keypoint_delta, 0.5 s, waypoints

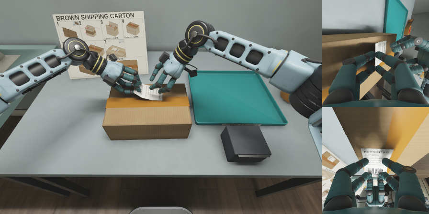R -15 388 410, -57 82 -3, 4 -1 -100, 28, tips 19 -22 131, 19 22 131, -19 22 131, -19 -22 131. L -89 399 408, 74 67 3, 67 -74 2, 0, tips 19 7 130, 19 -7 130, -19 -6 130, -19 7 130. Base. Head 0 52. Camera 549, 0 79 62, 100 0 0

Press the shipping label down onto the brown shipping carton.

R491525498498498503498499503t500500500i500500500m500500500r500500500 L498505499500501500500501500i500500500m500500500 B500500500
